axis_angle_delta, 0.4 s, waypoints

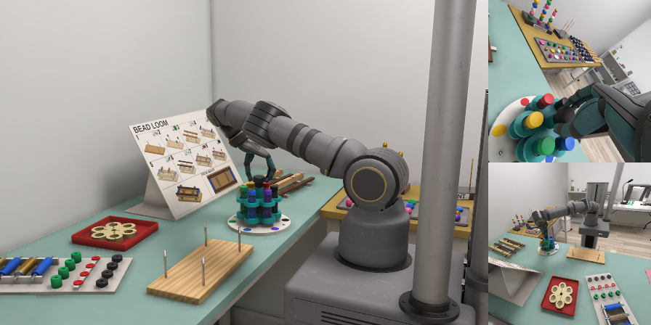R 444 -311 140, 1 -1 -100, -93 -37 0, 33, tips 13 16 105, 18 61 105, 4 62 105. Base. Camera -102 894 501, 43 -87 -23, -90 -44 -1

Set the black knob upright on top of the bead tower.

position: 0.1 0.2 0.0; rotation: 0.00 0.01 1.00 49.9; gripper: 4.4; thumb: -0.1 -0.5 0.0; index: 0.0 0.7 0.0; middle: 0.0 0.5 0.0
base: 0.0 0.0 0.0
